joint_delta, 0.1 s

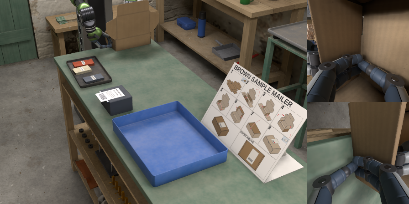R joints 4 14 72 7 -83 -95, 564 -138 878, 5 73 -68, -5 69 73, 0, tips 0 -9 145, 12 -1 144, -12 0 144. L joints -24 22 61 4 -77 -67, 563 -99 876, 5 -73 -69, 5 69 -72, 0, tips 0 9 144, 12 0 144, -12 1 143. Torso joints 753. Base. Camera 2643 -863 1878, -76 37 -54, 44 90 0

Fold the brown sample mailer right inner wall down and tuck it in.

R506500498494501494501t500503499i500505502m500504502 L506493511494493494500t500500500i500494502m500491503 B500500500
